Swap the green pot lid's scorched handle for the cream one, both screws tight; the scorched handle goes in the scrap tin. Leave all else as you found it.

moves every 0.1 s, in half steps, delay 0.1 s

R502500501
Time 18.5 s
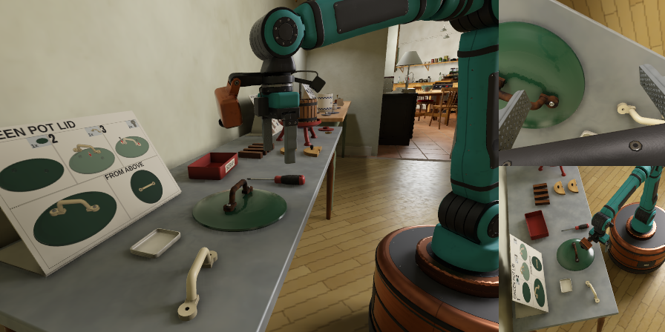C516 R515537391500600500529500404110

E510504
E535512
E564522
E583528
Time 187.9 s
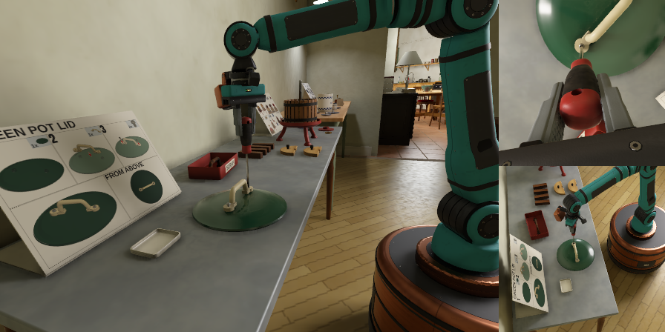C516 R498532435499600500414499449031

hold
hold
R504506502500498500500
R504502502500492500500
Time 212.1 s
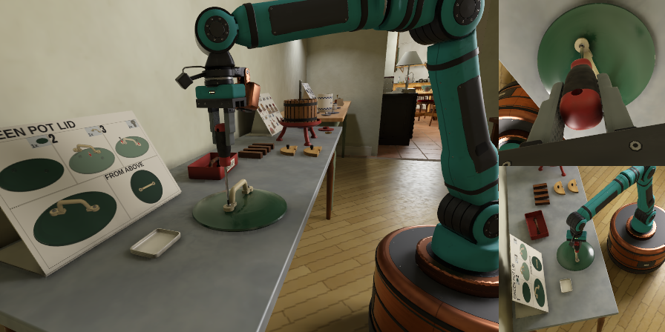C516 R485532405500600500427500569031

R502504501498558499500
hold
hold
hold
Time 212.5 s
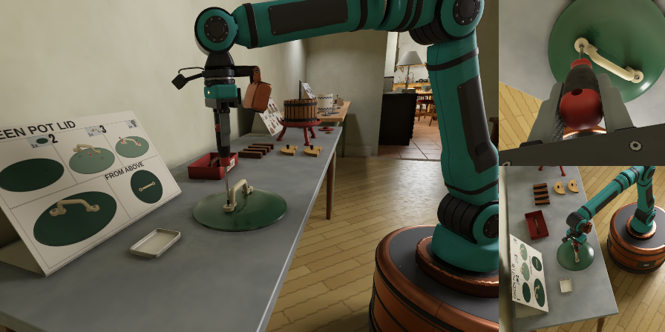C516 R485532405500600500465500594031

R503494499
R503486499500494500500
R503484499500456500500
R503490499500412500500
R502498501500386500500
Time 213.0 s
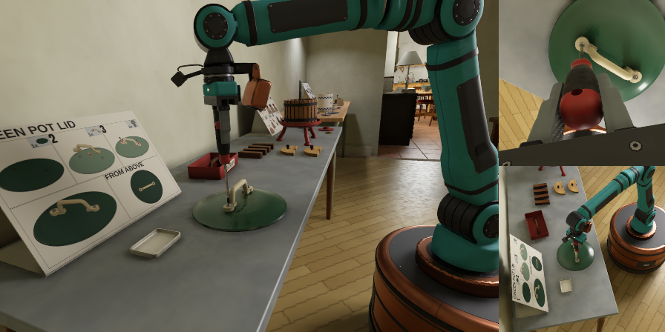C516 R485529405500600500449500586031

R502500501500380500500
R503500500501378501500
R503500501501378502500
R504500501501378502500
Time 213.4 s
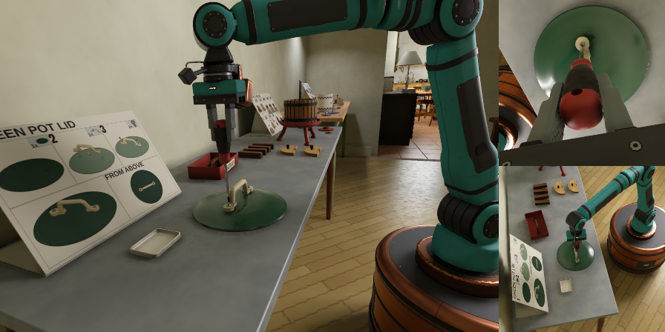C516 R485529405501600500406500534031

R502500502500378500500
R502500500500376500500
R502500501500378500500
R502500501500378500500
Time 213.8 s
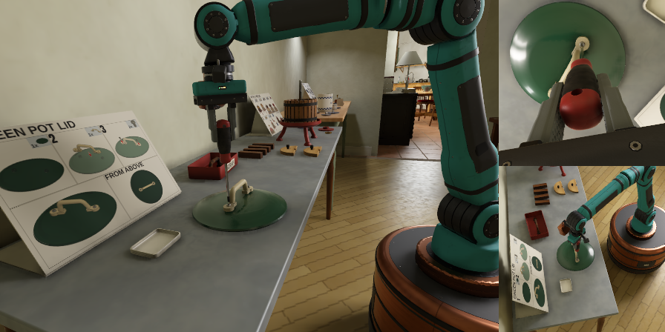C516 R485529405500600501411500455031

R502498501500378500500
R501500502498378501500
R503500501498378501500
R503500501500378500500
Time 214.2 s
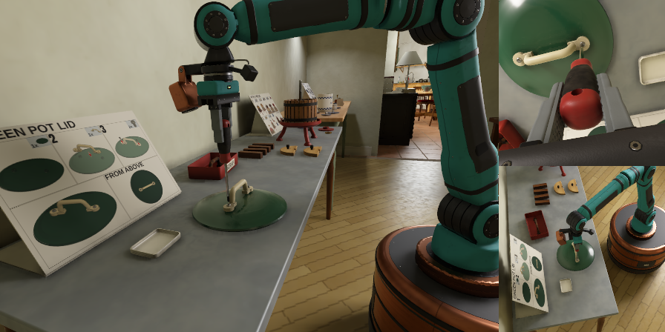C516 R485529405500600500480500402031

R502500500500378500500
R500500500500378500500
R500500500498378499500
R502500501498378499500
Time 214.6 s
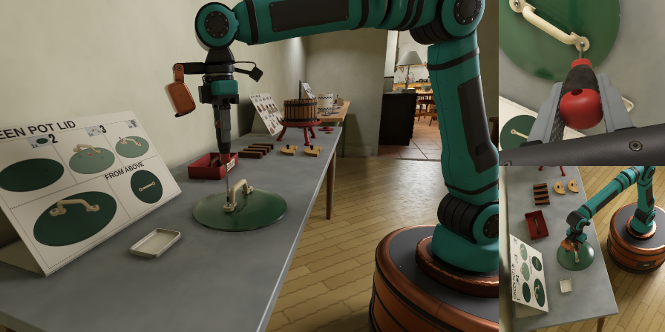C516 R485530405499600500548500412031

R502500501500378500500
R503500500500376500500
R502500499500376500500
R502500499499378498500
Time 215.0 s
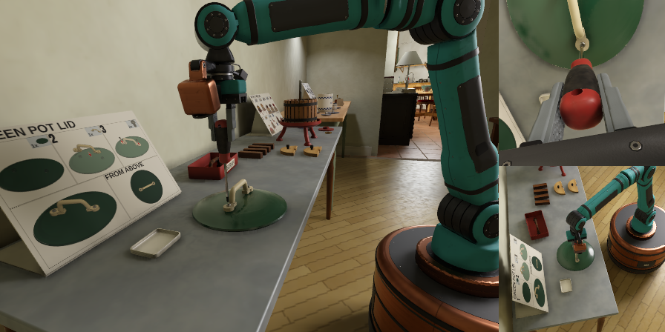C516 R485529405499600500597500475031

R500500500500386500500
R500510500500422500500
R502518501500472500500
R502518501501538498500
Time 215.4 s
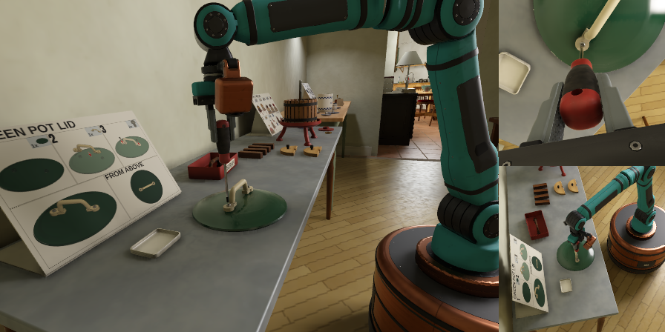C516 R485530405500600499589500546031

R502508501500586500500
R502506501500614500500
R502506500502622500500
R502506500502624500500
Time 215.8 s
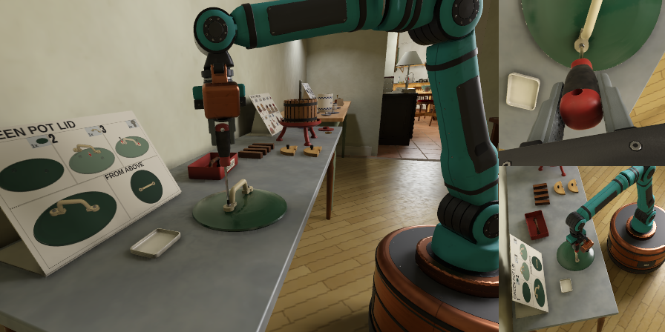C516 R485532405500600499600500494031

R502506500500624502500
R503506501501624502500
R503506501501624502500
R503506500500624500500
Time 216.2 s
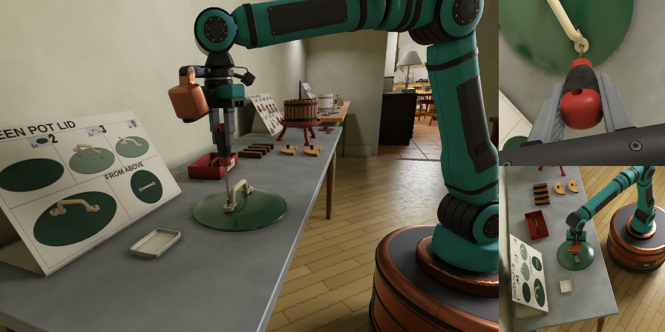C516 R485532405500600499564499424031

R503506499502624501500
R502506501502624501500
R502506500502624500500
R502506500500624500500
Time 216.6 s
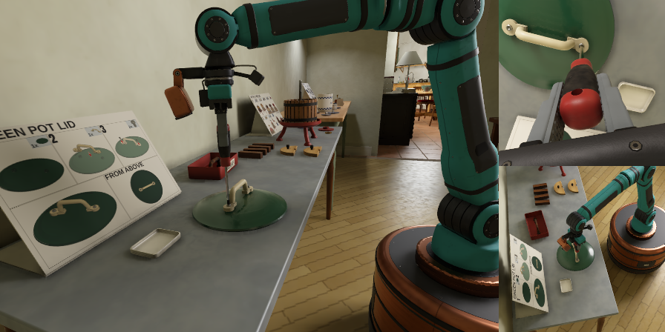C516 R485532405500600500499500400031

R502506500502624500500
R502506499502624499500
R503506500502624499500
R503506500500624500500
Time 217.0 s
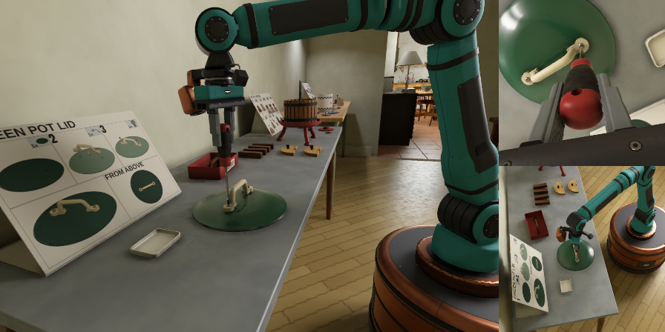C516 R485532405500600500427500431031

R503506499501624498500
R503506499501624498500
R502506500500624498500
R502506500500624498500
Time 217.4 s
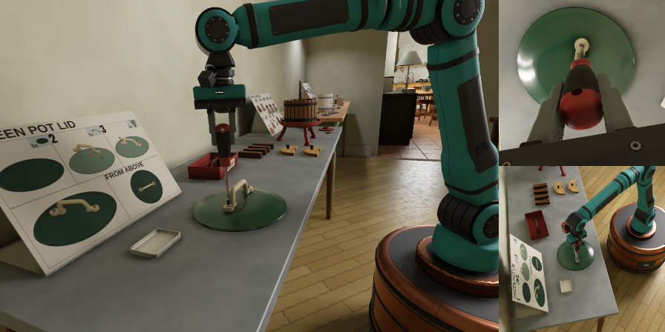C516 R485532405499600500401499516031

R502506499499624498500
R502506499499624498500
R502504499500616500500
R500504500498578499500
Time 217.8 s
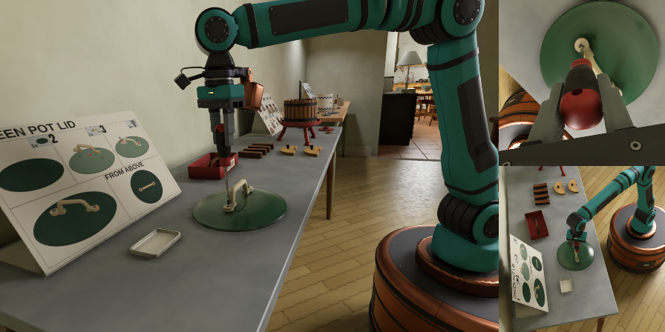C516 R485532405500600500443500582031

R502504501498536499500
hold
R503504499500502500500
hold
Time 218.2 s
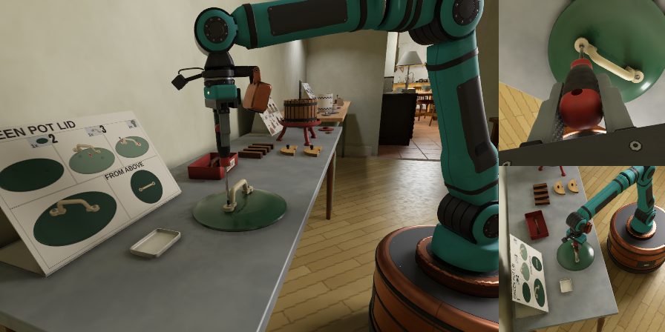C516 R485532405500600500465500594031

hold
R502494501
R502486501500492500500
R502484501500456500500
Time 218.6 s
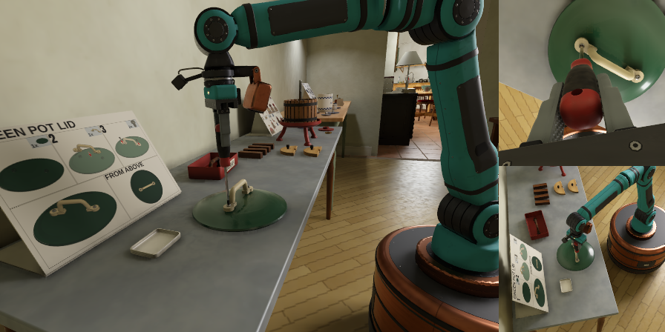C516 R485532405500600500465500594031

R503490499500414500500
R503498499500386500500
R503500500500378500500
R503500500500378500500
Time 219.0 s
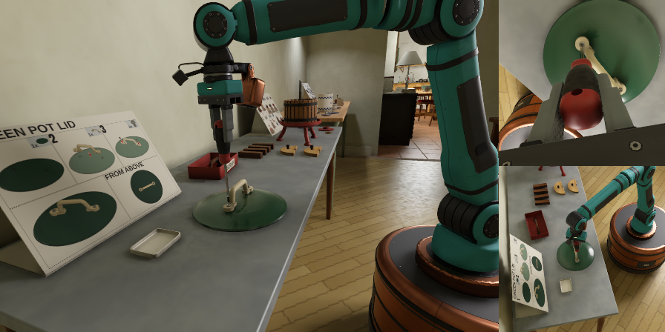C516 R485530405500600500427500568031

R503500501500378500500
R503500501501378502500
R502500502500378502500
R502498500500378500500
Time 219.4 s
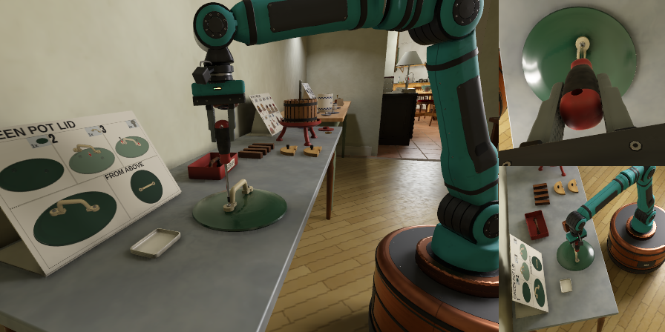C516 R485530405500600500400500494031

R502500501500378500500
R502500501500378500500
R503500502499378502500
R503500500500378500500
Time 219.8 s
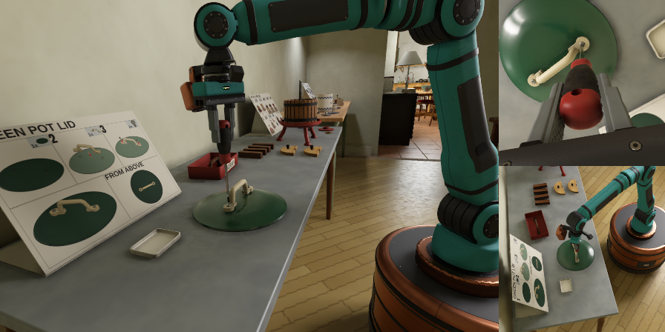C516 R485530405500600501443500418031

R503500501500378500500
R500500500500376500500
R500500502498376500500
R502500500498378500500
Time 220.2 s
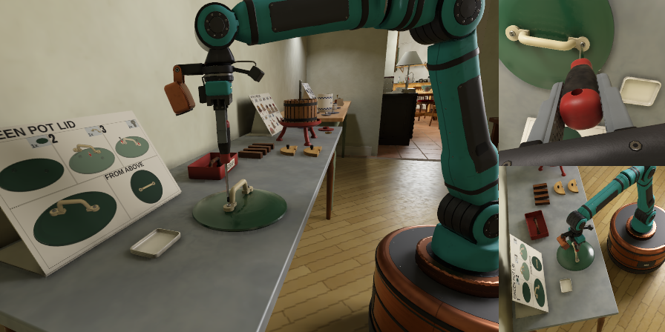C516 R485530405499600501510501401031

R502500501498378499500
R502500501500378500500
R500500500500378500500
R502500499500378500500
